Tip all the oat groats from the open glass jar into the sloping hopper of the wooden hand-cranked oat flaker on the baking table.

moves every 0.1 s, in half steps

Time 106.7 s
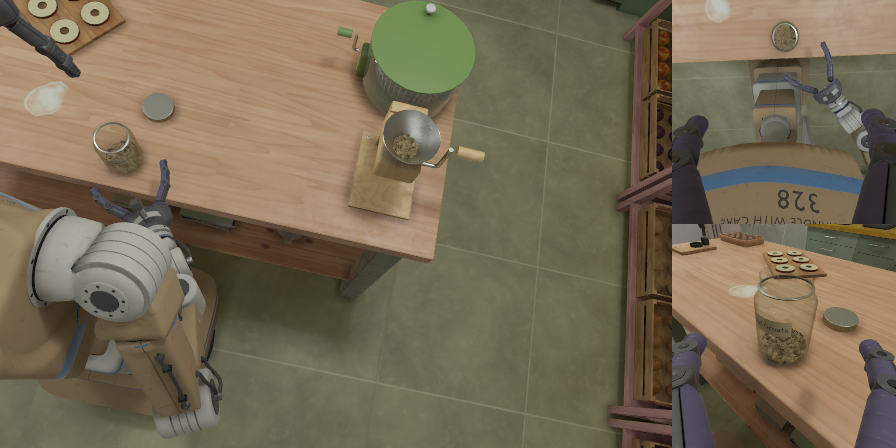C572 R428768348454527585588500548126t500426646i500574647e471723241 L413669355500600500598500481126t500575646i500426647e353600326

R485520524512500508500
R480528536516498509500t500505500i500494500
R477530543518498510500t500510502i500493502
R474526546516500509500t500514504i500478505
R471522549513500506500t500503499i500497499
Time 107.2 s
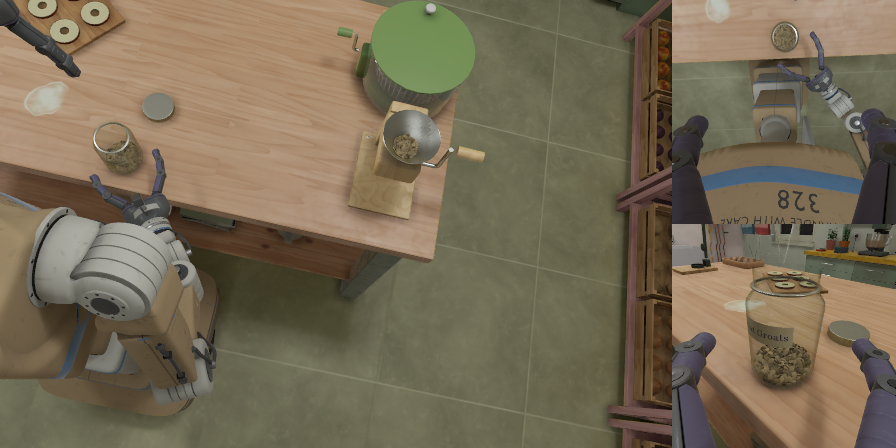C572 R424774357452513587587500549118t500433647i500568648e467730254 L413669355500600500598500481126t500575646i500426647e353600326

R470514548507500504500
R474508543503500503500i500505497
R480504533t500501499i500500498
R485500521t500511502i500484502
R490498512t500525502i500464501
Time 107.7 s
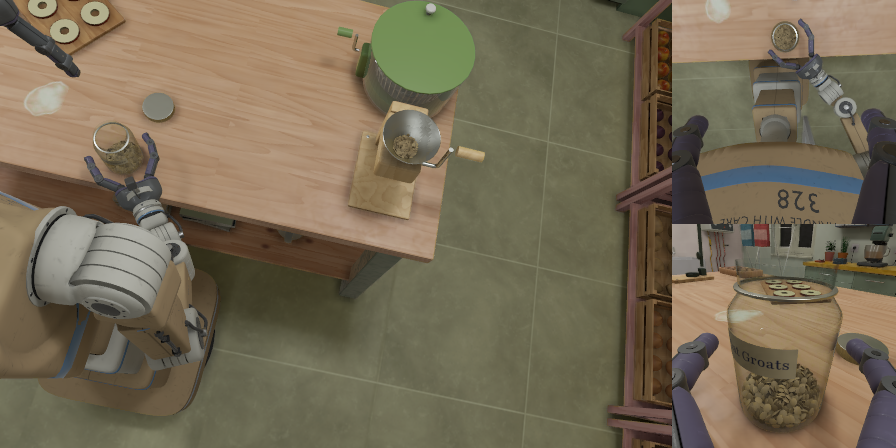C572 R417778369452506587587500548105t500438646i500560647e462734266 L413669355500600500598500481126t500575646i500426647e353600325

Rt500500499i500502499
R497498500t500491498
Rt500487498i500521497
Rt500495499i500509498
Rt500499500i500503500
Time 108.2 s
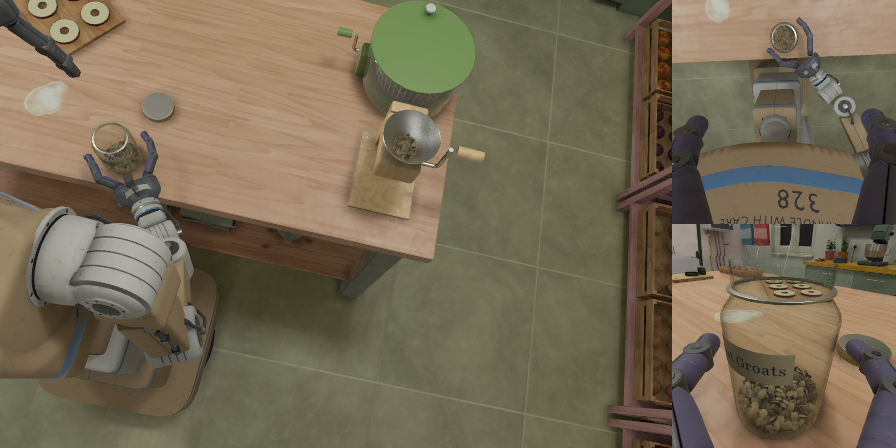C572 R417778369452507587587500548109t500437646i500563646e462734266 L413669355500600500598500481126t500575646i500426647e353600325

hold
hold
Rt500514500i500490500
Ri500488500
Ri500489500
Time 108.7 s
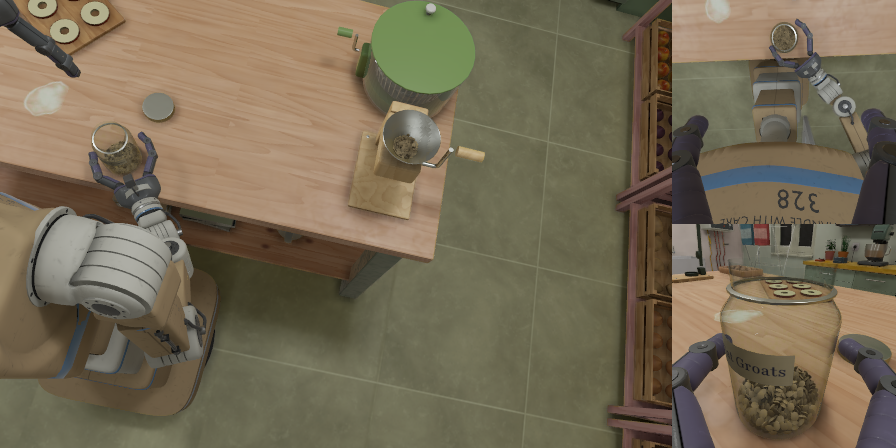C572 R417778369452507587587500548088t500449646i500554647e462734266 L413669355500600500598500481126t500575646i500426647e353600326

Ri500488500
Rt500502500i500488500
Rt500504500i500488500
Rt500498500i500496500
Rt500512500i500478497
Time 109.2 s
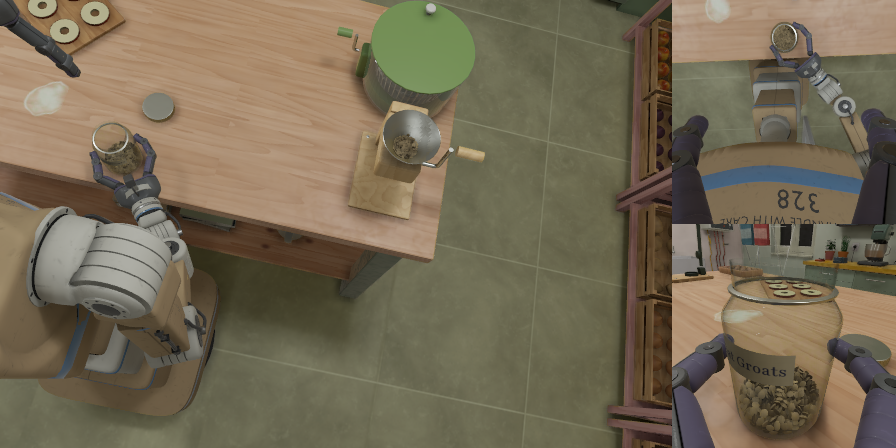C572 R417778369452507587587500548079t500449646i500544647e462734266 L413669355500600500598500481126t500575646i500426647e353600326

Rt500527497i500460490
Rt500535494i500453485
hold
Rt500538492i500450482
Ri500449482
Rt500536493
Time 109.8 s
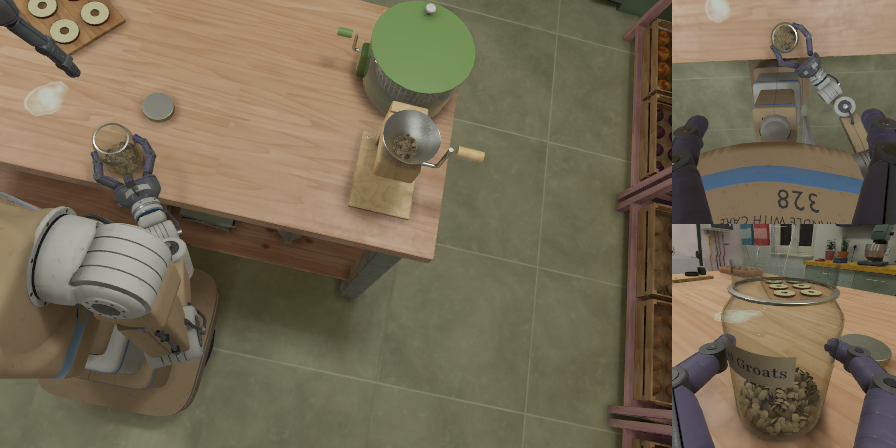C572 R417778369452507587587500548074t500452646i500543646e462734266 L413669355500600500598500481126t500575646i500426647e353600326

hold
R498496499
R498490499
R503478497
R508464494501502498500
R516454487501506498500
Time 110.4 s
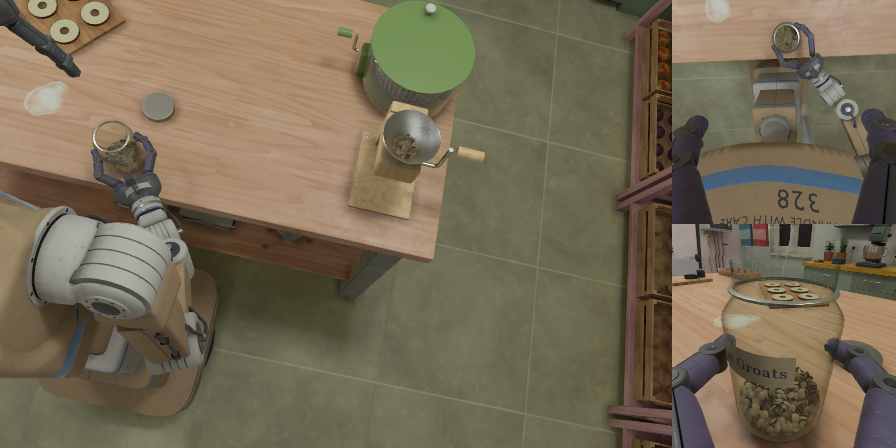C572 R419773369453507588588500548074t500452646i500543646e463733263 L413669355500600500598500481126t500575646i500426647e353600326

R531442479502516501500
R549434470502526501500
R562434464502536501500
R572438461501542498500
R578444461501542498500
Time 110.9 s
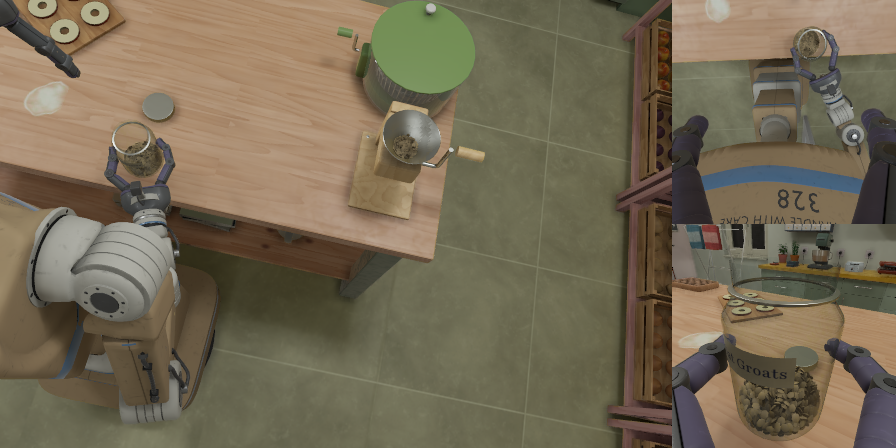C572 R435758361478507597598500522074t500452646i500543646e457726244 L413669355500600500598500481126t500575646i500426647e353600326

R580448461503540497500
R586454460502538494500
R588456461502534488500
R586458463502532486500
R588460461501532483500
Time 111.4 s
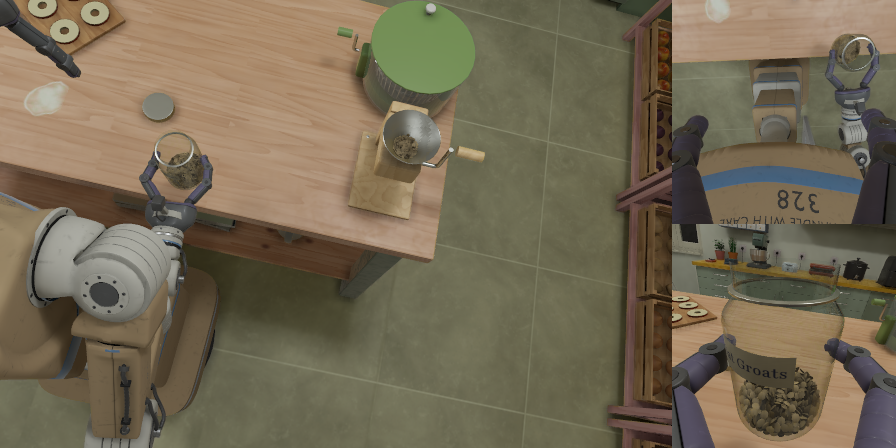C572 R459746351510507599599491491074t500452646i500543646e450716231 L413669355500600500598500481126t500575646i500426647e353600326

R588464464500532479500
R589464466497532476500
R591464467495530475500
R592466468494530474500
R593468471492530472500
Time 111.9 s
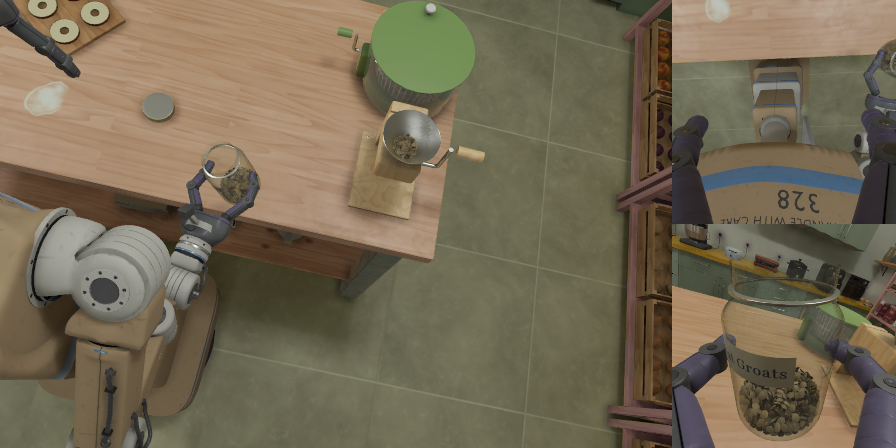C572 R484738342537506593589469466074t500452646i500543646e446711227 L413669355500600500598500481126t500575646i500426647e353600326

R594468472491530474500
R594466475489528475500
R596468476488528474500
R595470478487528476500
R593468479485528477500
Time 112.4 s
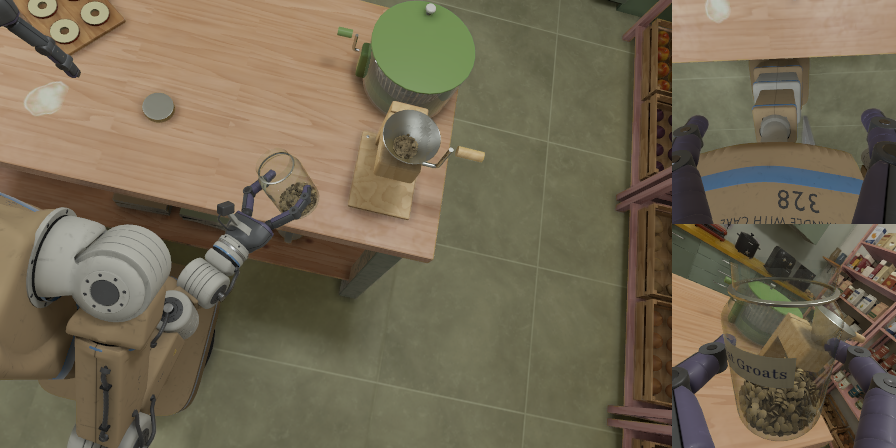C572 R511730336560504580568446451074t500452646i500543646e447713229 L413669355500600500598500481126t500575646i500426647e353600326

R595468484484528479500
R595470486484528479500e529536537
R597472490481530479500e535540545
R599470492480530480500e537544555
R598470496479530482500e539544565
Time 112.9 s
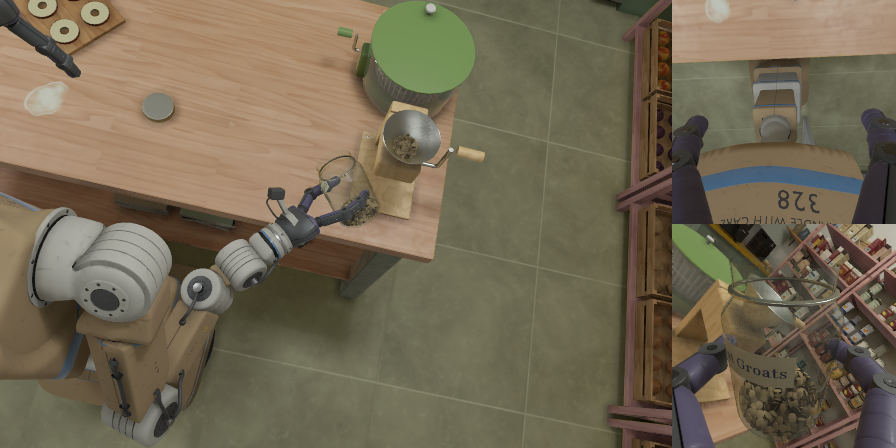C572 R538723332579503561543427447074t500452646i500543646e455723239 L413669355500600500598500481126t500575646i500426647e353600326

R597470500479530482500
R597470506476530482500
R596472510475530484500
R596470516473530485500
R589472518476528488500
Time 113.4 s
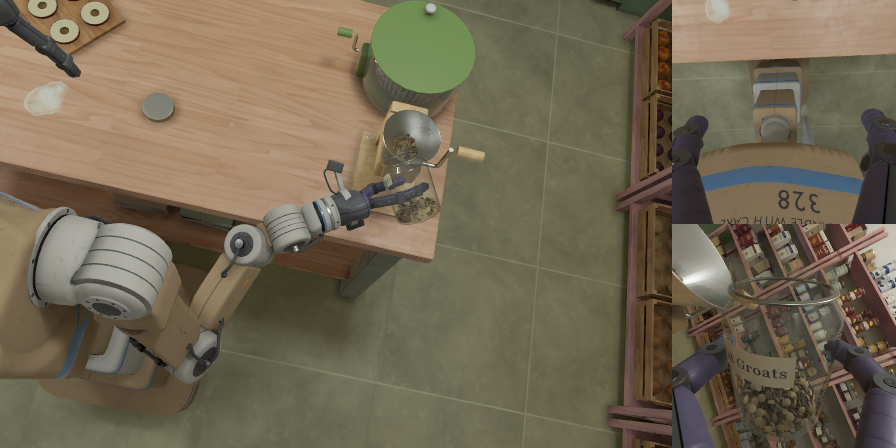C572 R565716334593501537518411457074t500452646i500543646e467732262 L413669355500600500598500481126t500575646i500426647e353600326

R573476519479524490500
R553480518482518493500
R535482514488512495500
R519488508491508498500
hold
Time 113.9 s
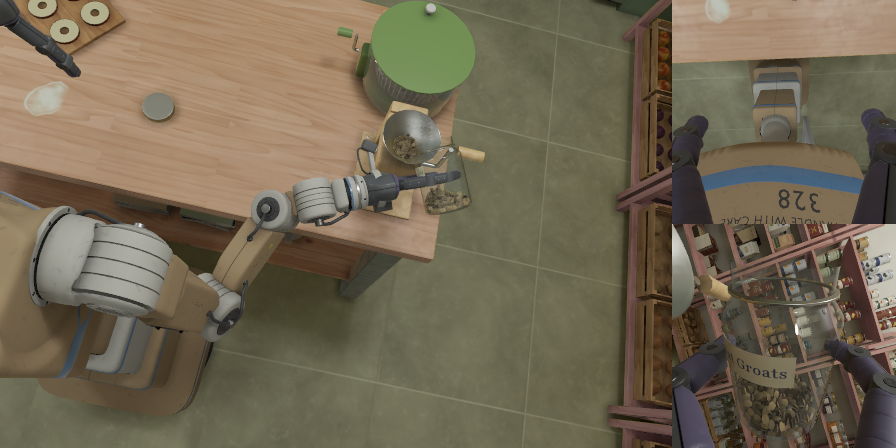C572 R576713338597500524509406466074t500452646i500543646e476733279 L413669355500600500598500481126t500575646i500426647e352600325

hold
hold
hold
hold
hold
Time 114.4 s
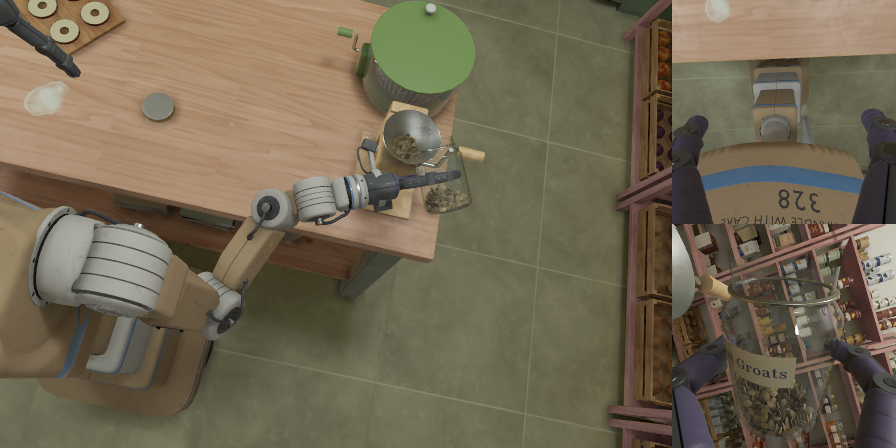C572 R576713338597500524509406467074t500452646i500543646e476733279 L413669355500600500598500481126t500575646i500426647e352600326

R496494499
hold
hold
hold
hold
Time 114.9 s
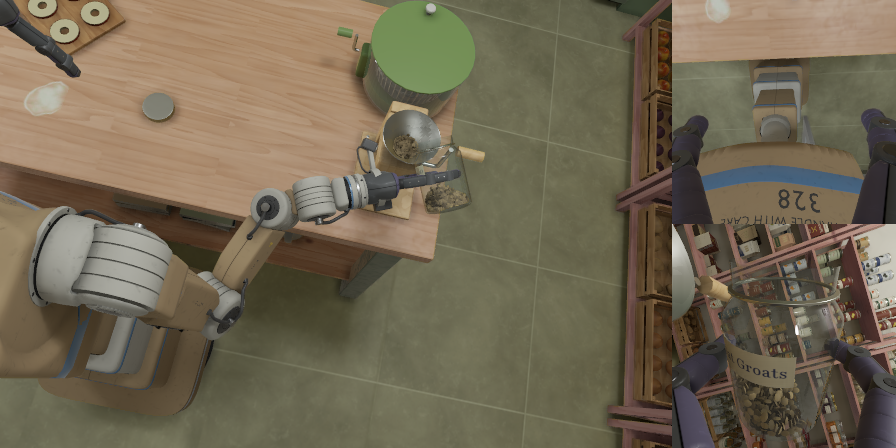C572 R576713338597500524509406466074t500452646i500543646e476733280 L413669355500600500598500481126t500575646i500426647e352600326

hold
hold
hold
hold
hold
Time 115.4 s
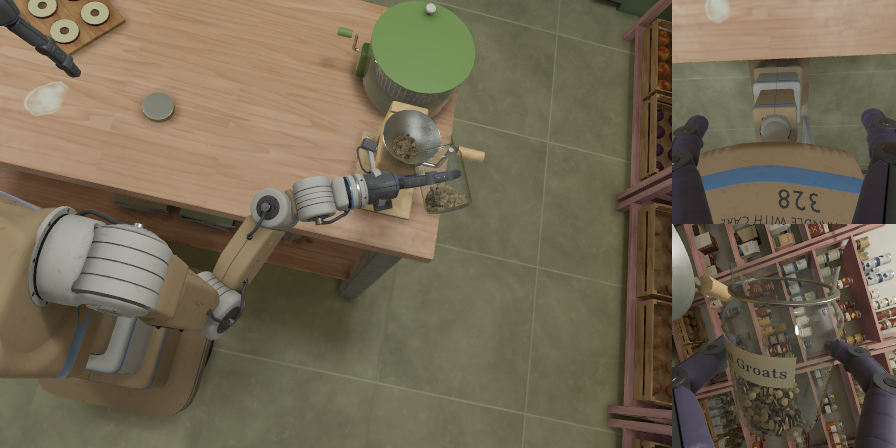C572 R576713338597500524509406466074t500452646i500543646e476733279 L413669355500600500598500481126t500575646i500426647e352600326

hold
R497496500497500497500
R496496502490500497500
R495496506480500493500
R494494508472498490500
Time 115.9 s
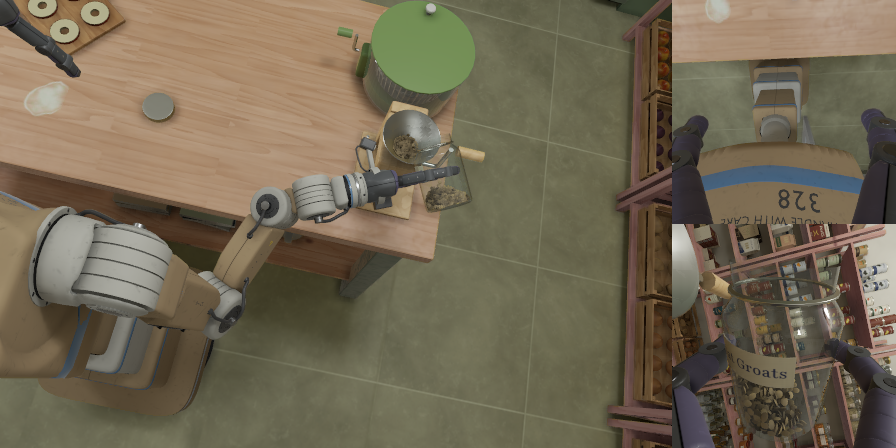C572 R576713339597499525505403476074t500452646i500543646e476733280 L413669355500600500598500481126t500575646i500426647e352600326

R494492510466498487500
R494492510463500487500
R494490513465500489500
R494488513465498489500
R493488515465498489500
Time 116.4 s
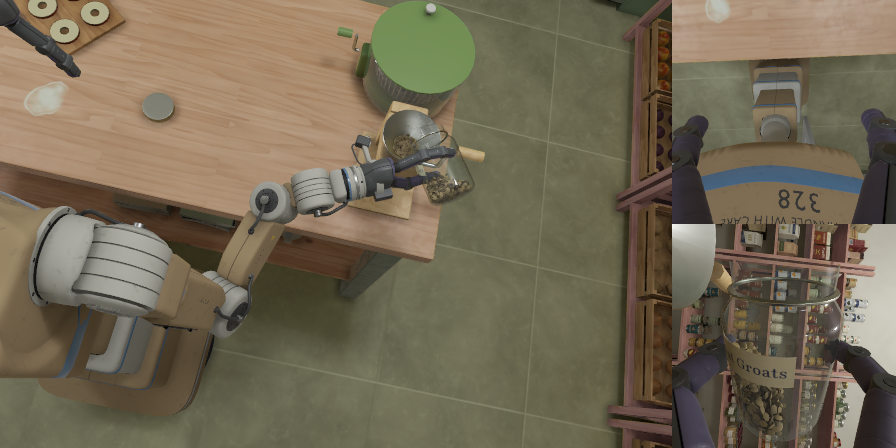C572 R575712343596497526495401509074t500452646i500543646e479732280 L413669355500600500598500481126t500575646i500426647e352600326

R491488514466500487500i500448481
R491486514468500489500e518496507
R492488512471500491500e518494507
R492488512474500491500
R492490512478500492500
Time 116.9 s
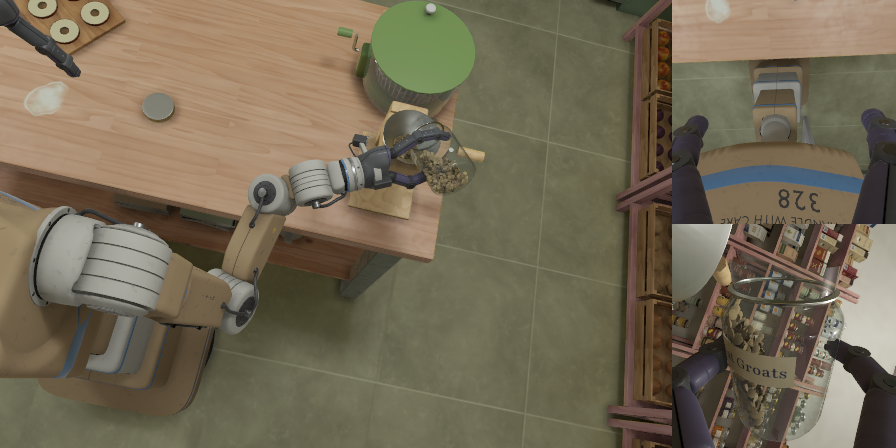C572 R574710346596496527486407533074t500452646i500543646e482731281 L413669355500600500598500481126t500575646i500426647e352600325

R492490512478500492500
R494490510480500493500
R492490509480500493500
R491490511480500493500
R492488512480500493500
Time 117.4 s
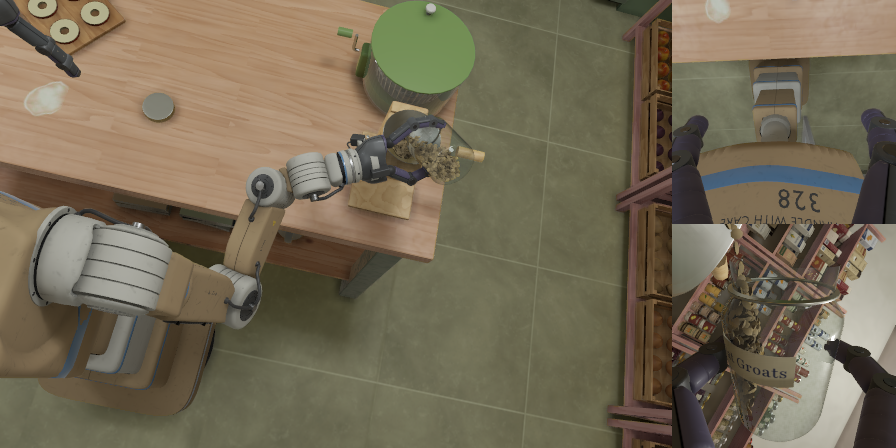C572 R572708350596495528481416550074t500452646i500543646e484730283 L413669355500600500598500481126t500575646i500426647e352600325

R492490512480500493500
R494490510481500492500
R492490509481500492500
R491492511480500493500
R491492511481500494500
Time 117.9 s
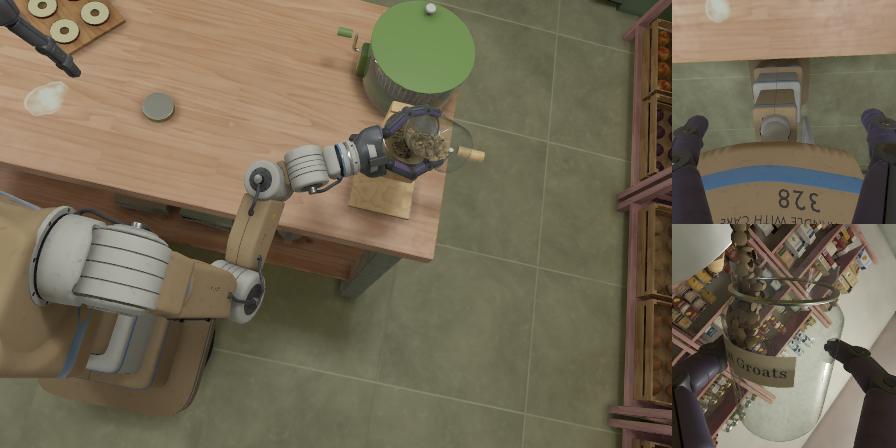C572 R571707353595494529475429566074t500452646i500543646e485730285 L413669355500600500598500481126t500575646i500426647e352600325

R494492510480500493500
R494492510480500493500
R492492512478500492500
R492492512478500492500
R491494514475500492500
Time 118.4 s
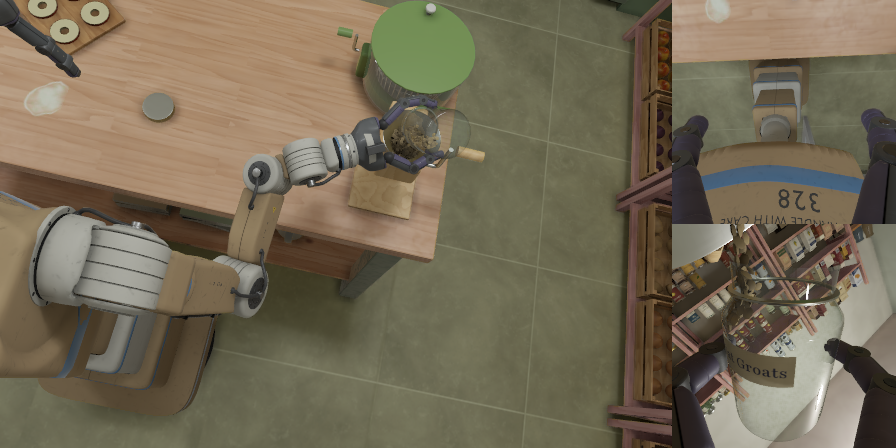C572 R570706357595493530471445579074t500452646i500543646e486729287 L413669355500600500598500481126t500575646i500426647e352600325

R490496515474500491500
R490496515472500490500
R491496514471500491500
R494496510475500492500
R494496510478500492500
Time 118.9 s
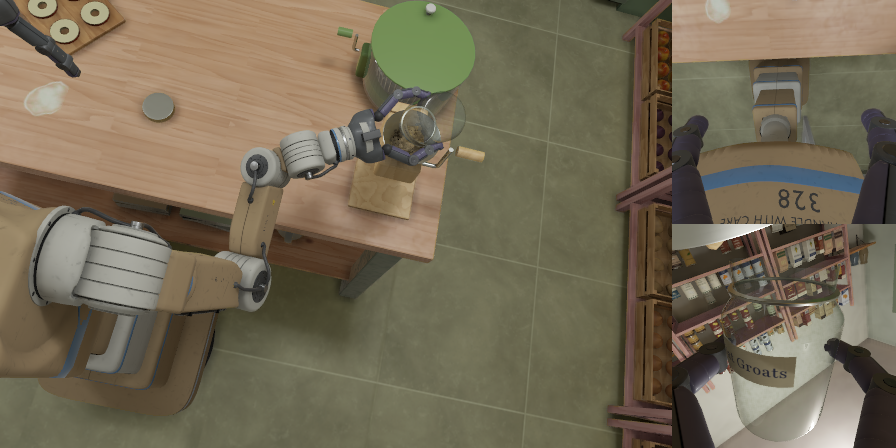C572 R569706361595493532468469589074t500452646i500543646e488728290 L413669355500600500598500481126t500575646i500426647e352600325

R494496508484500494500
R495496503490500497500
hold
hold
hold
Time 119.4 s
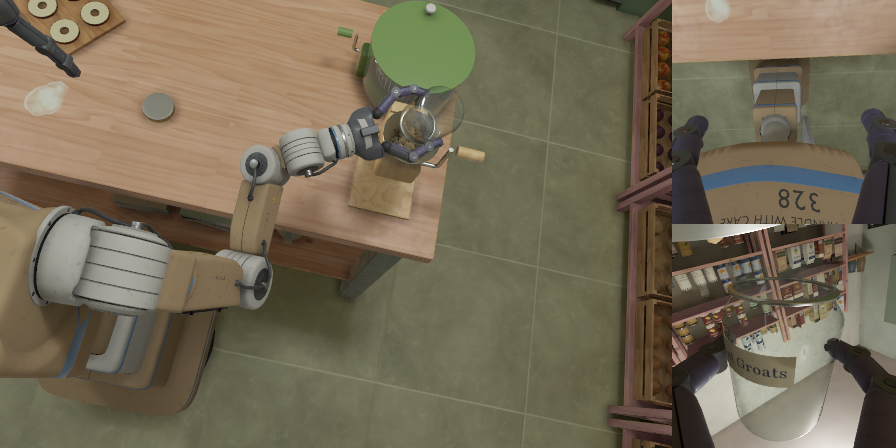C572 R568706362594493532467475591074t500452646i500543646e488728290 L413669355500600500598500481126t500575646i500426647e352600325

hold
R492494501506496502500
R486492504512492505500
R475488511523486509500
R465486517535480514500
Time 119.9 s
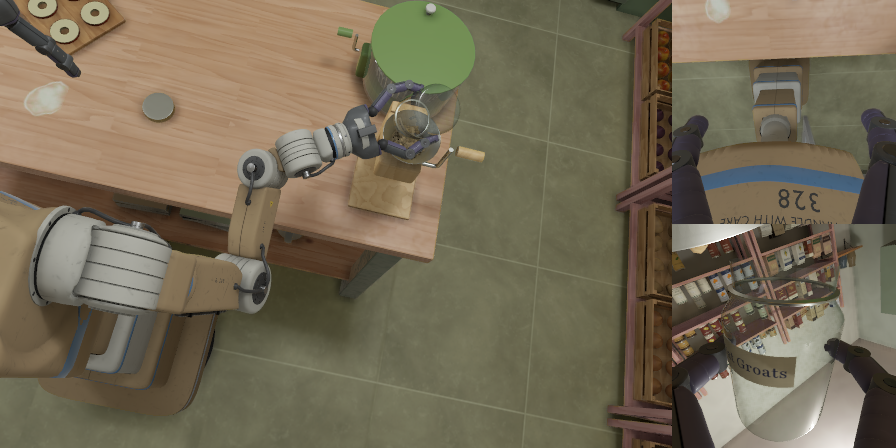C572 R565705364592494538462463585074t500452646i500543646e488728289 L413669355500600500598500481126t500575646i500426647e352600325

R452488520544476519500
R441490521549472526500
R432496518549470529500e488508464
R425500518548470530500
R420506514545470533500
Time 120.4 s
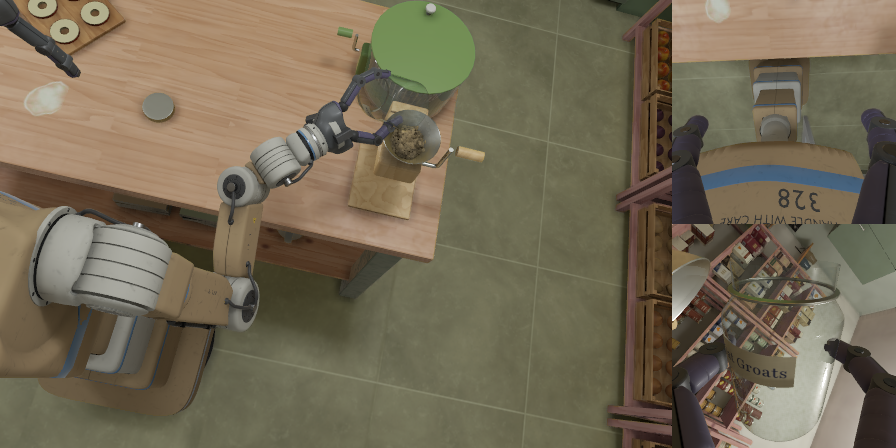C572 R551705370583495556459426554074t500452646i500543646e483731281 L413669355500600500598500481126t500575646i500426647e352600325

R416510513546470536500
R410514510543470539500
R406518509540470539500
R400524507539468544500
R400526504536470544500
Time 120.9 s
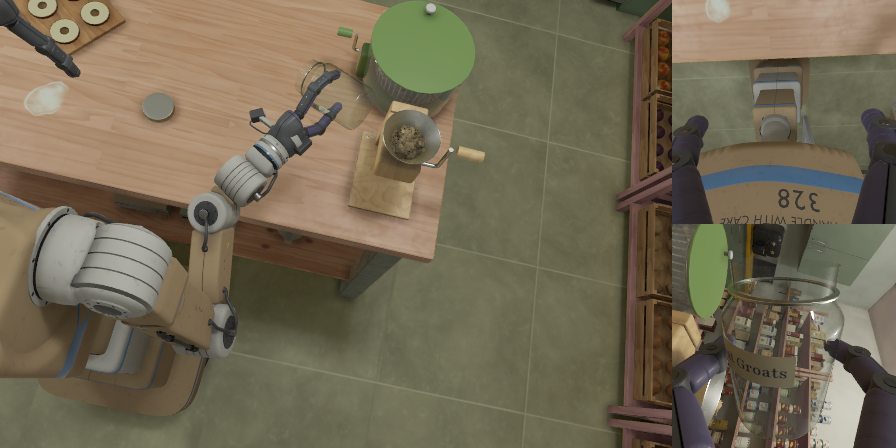C572 R527710373566497575482402512074t500452646i500543646e475733269 L413669355500600500598500481126t500575646i500426647e353600325

R398530500534470547500
R398532500531470547500
R395536500527470549500
R396536499524472549500e490490460
R398538497521472549500
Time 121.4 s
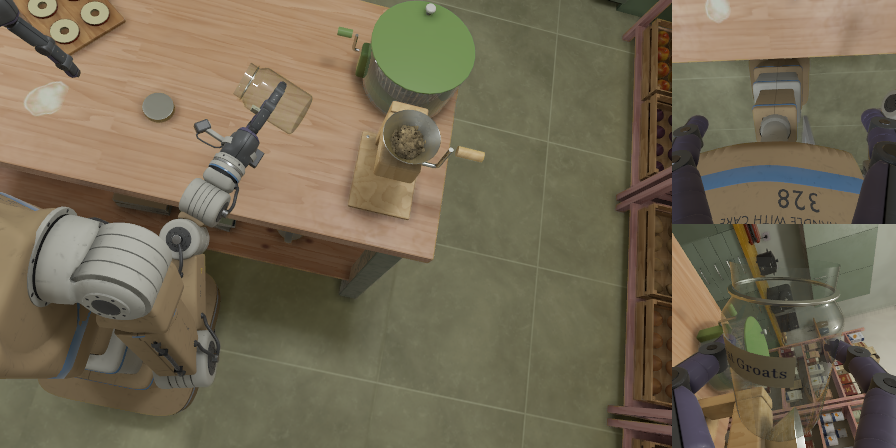C572 R497720374544500590531406485074t500452646i500543646e468731257 L413669355500600500598500481126t500575646i500426647e353600326

R400540497518472550500
R399544496516470550500
R402544495513472550500
R402544495510472553500
R402546495507472553500
